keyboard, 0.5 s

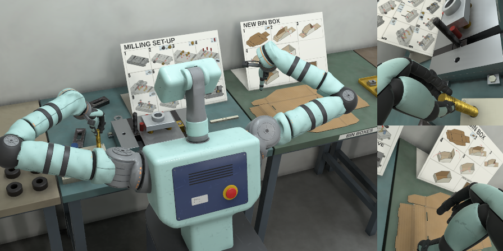R 316 934 1524, 0 100 0, 26 0 97, 29, tips 13 11 104, 13 68 105, 5 36 62. L -277 1031 1323, 0 100 0, -49 0 -87, 8, tips 13 -30 105, 20 -49 106, 5 -51 105. Base. Camera 1135, 2 60 80, 100 -4 0

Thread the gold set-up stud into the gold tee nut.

L> d66 r67 w16 q15 x8 thumb 0 -3 -2 index -1 2 -1 middle 0 2 -1
